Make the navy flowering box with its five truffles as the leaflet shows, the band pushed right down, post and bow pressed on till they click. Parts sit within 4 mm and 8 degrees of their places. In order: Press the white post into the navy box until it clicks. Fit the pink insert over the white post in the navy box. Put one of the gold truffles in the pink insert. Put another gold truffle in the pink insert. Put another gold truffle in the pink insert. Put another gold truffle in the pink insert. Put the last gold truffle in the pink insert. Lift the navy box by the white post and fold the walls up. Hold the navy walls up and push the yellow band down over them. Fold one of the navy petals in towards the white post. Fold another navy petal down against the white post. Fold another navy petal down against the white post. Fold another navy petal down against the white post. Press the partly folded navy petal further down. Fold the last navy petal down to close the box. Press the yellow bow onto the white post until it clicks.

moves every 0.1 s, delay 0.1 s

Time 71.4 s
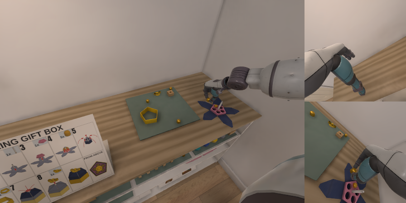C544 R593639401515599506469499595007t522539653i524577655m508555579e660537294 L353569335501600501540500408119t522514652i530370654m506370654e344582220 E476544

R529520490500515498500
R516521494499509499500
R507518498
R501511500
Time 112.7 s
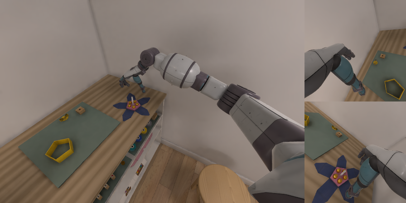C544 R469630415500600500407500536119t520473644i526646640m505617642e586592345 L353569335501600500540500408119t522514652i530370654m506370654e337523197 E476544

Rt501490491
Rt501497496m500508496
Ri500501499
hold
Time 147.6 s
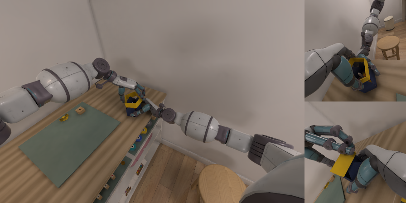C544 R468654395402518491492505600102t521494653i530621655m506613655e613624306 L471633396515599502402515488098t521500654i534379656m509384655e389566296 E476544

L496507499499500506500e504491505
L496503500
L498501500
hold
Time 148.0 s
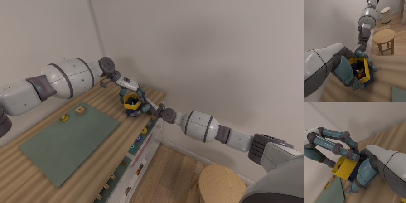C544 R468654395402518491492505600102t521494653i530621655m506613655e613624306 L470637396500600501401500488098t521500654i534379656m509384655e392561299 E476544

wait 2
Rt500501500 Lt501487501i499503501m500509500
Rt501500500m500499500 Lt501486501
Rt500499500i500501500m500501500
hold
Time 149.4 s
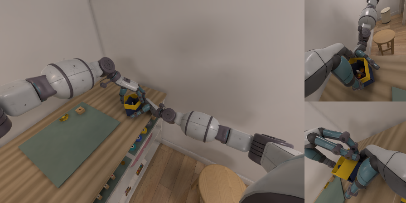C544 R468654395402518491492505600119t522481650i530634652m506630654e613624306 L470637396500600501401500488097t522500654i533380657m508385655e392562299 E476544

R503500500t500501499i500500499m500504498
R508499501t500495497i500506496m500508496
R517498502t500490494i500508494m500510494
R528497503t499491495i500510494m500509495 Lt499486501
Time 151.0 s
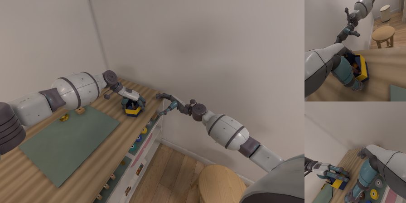C544 R511650399402518491492505600119t521473644i530643645m506644646e626629281 L470655395501600501401501488098t521500653i534376655m508387655e395572298 E476544

L500505499
R500500498 L500506499
L500504500
hold
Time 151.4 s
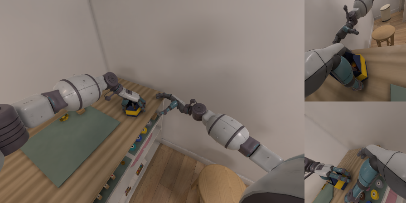C544 R511650399402518491492505600119t521473644i530643645m506644646e626629282 L470657396500600501401501488098t521499653i534375655m508387655e396574299 E476544

hold
hold
hold
hold
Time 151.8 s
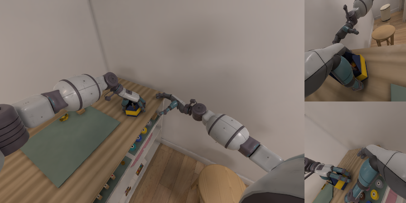C544 R511650399402518491492505600119t521473644i530643645m506644646e626629281 L470658395500600501401500488098t521499653i534375655m508387655e396574299 E476544

L500501500
L500503500t499485501i499506501
L500505500
L500506500
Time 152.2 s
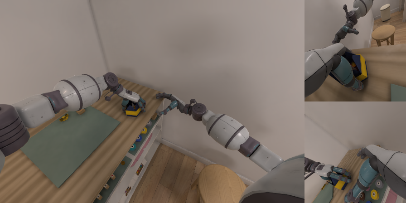C544 R511650399402518491492505600119t521473644i530643645m506644646e626629281 L470658395500600501401500488098t521499653i534375655m508387655e396574299 E476544

hold
hold
hold
hold
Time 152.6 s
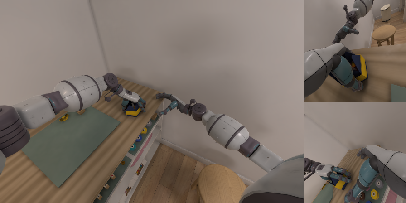C544 R511650399402518491492505600119t521473644i530643645m506644646e625630282 L470658396501600502401502488099t520500653i535376655m508388655e396575299 E476544

hold
hold
hold
hold
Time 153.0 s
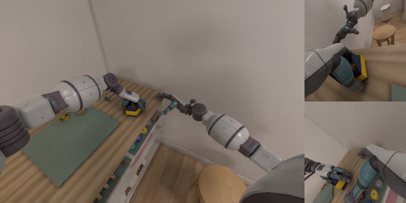C544 R511650399402518491492505600119t521473644i530643645m506644646e625630282 L470658396501600502401502488098t520500653i535376655m508388655e396575299 E476544

hold
L500501501500500500500
hold
hold
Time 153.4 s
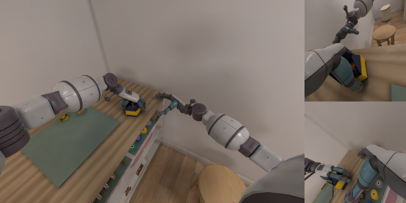C544 R511650399402518491492505600119t521473644i530643645m506644646e625629282 L470658396502600502401502488098t520501653i535376655m508388655e396575298 E476544

hold
L500500500
hold
hold
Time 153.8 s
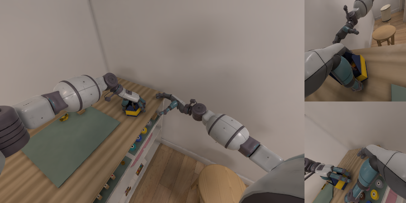C544 R511650399402518491492505600119t521473644i530643645m506644646e626629281 L470658396502600502401502488098t520500653i535376656m508388655e396575298 E476544

hold
Lt501488501i499504501m501504499
Lt500496501i500501501m500501500
Lt500501500i500499500m500499500
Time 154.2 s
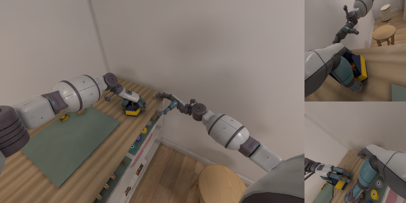C544 R511650399402518491492505600119t521473644i530643645m506644646e626629281 L470658396501600502401502488098t520500653i535377656m508388655e396575298 E476544

hold
Lt500501500i500498500
Lt500501500m501500500
Lt500503500m500497500
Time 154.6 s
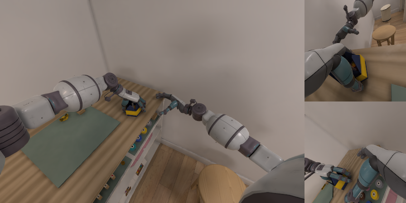C544 R511650399402518491492505600119t521473644i530643645m506644646e626629281 L470658396501600502401502488103t519503652i535374655m507386655e396575298 E476544

hold
Lm500497500
Lt501500501i499500500m500498500
L500500500t501499501m500499500
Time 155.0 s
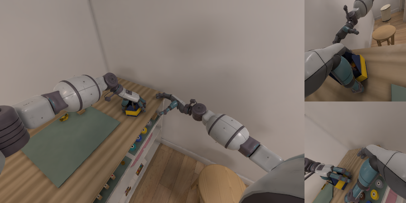C544 R511650399402518491492505600119t521473644i530643645m506644646e626629281 L470658396501600502401502488108t519507652i535375655m507383655e396575298 E476544

L500498500
L499493499499500501500
L499481499499500502500t500497501
L500468500
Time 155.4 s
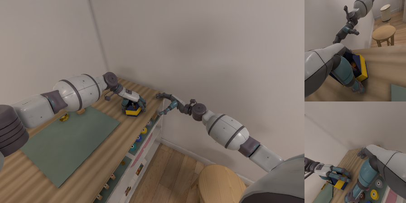C544 R511650399402518491492505600119t521473644i530643645m506644646e626629281 L470656395501600501401501488110t520508653i534374655m507382655e396574298 E476544

L500456501t500496501e492473502
L500452500499500500500e492470502
L500453500t500496500e493471502
L501461500498500500500i500502500
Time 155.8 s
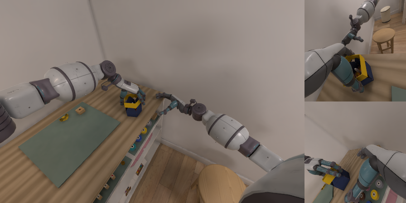C544 R511650399402518491492505600119t521473644i530643645m506644646e625630281 L470639396499600501401499488109t520507653i534373655m507381655e393564299 E476544

L500471501t500497500m500501500
L500481500
L500492500
Lt500496501
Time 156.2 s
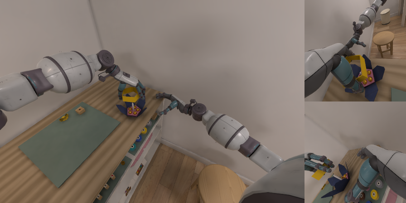C544 R511650399402518491492505600119t521473644i530643645m506644646e625629281 L470628395499600499401499488108t520507652i534377656m507382655e391558299 E476544

Lt500495501i501498499
L500500500500500501500i501497499
hold
Li500496498
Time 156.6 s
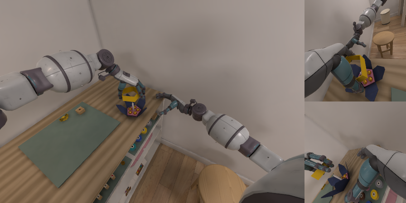C544 R511650399402518491492505600119t521473644i530643645m506644646e626629281 L470628395499600499401498488107t519507652i535376656m507382655e391557299 E476544

hold
Lt502494501i499495498m502500499
Lt502496501i499496499m502503499
Lm501504499
Lt500495501i499500500m500501500
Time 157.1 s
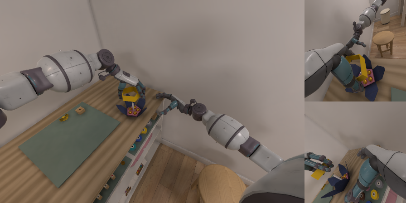C544 R511650399402518491492505600119t521473644i530643645m506644646e626629281 L470628395498600499401498488106t521505652i534374655m509382655e391557299 E476544

Lt500491501i500504501m500502500
Lt499488502i500506502m500504500
L498500499i500504501m500505500
L493501494
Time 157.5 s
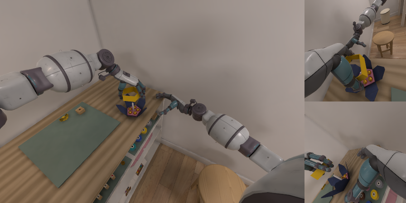C544 R511650399402518491492505600119t521473644i530643645m506644646e626629281 L470628395498600499401498488103t521502653i534375655m509382655e391557299 E476544

L485501487m500506500
L472501477e470497479
L462501469e461496470
L455501463e456496463
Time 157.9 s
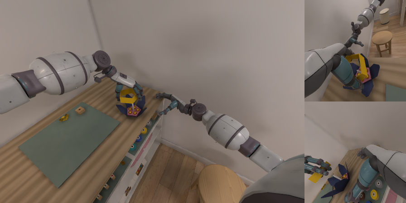C544 R511650399402518491492505600119t521473644i530643645m506644646e625629281 L464628391498600499401498488101t521500654i534376655m508381655e385557295 E476544

L454501461e457498460
L453502461e460499459
L454505462499500499500e463501459
L457511464500500499500e468504460
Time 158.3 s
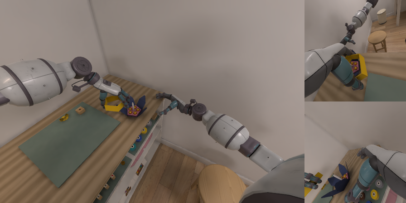C544 R511650399402518491492505600119t521473644i530643645m506644646e626629281 L446629376498600500401498488101t521500654i534376655m508381655e368555280 E476544

L459518466e472508461
L462524468501500499500t499493500m500508500e476511463
L463530469e479514464
L466531472501500499500e483514467
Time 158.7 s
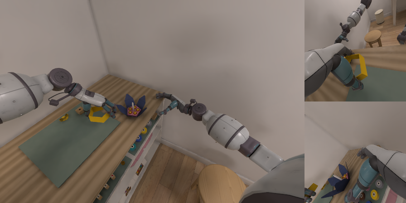C544 R511650399402518491492505600119t521473644i530643645m506644646e626629281 L429635362499600501401500488101t521500654i534376655m508381655e355558264 E476544

L470529475e487512471
L479527482e492511480
L488524489500500500500e496511489
L495521496e500510496
